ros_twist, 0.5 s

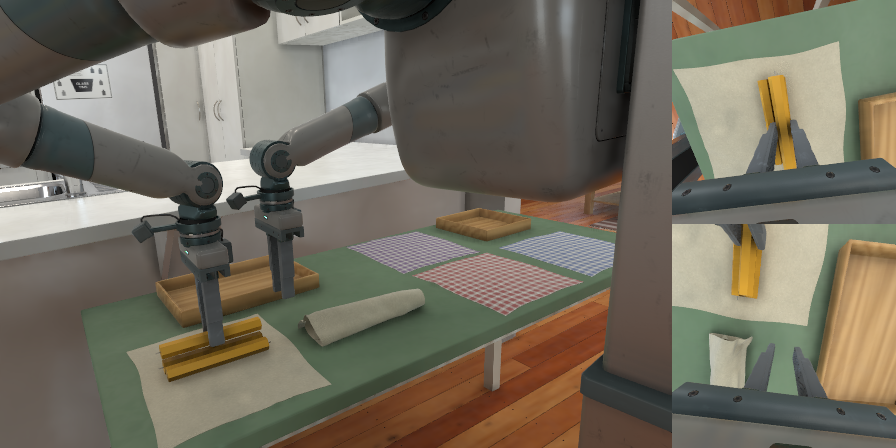R 561 -21 61, 0 0 -100, 99 -15 0, 33. L 512 156 46, -1 0 -100, 99 -16 -1, 24. Base. Camera -175 437 413, 75 -61 -25, -64 -76 -5

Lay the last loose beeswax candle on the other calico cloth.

right_twist: {linear: {x: 0.000, y: 0.000, z: 0.000}, angular: {x: 0.00, y: 0.00, z: 0.00}}
right_gripper: {position: 0.033}
left_twist: {linear: {x: 0.000, y: -0.001, z: -0.004}, angular: {x: 0.00, y: -0.01, z: 0.00}}
left_gripper: {position: 0.019}
cmd_vel: {linear: {x: 0.000, y: 0.000}, angular: {z: 0.000}}
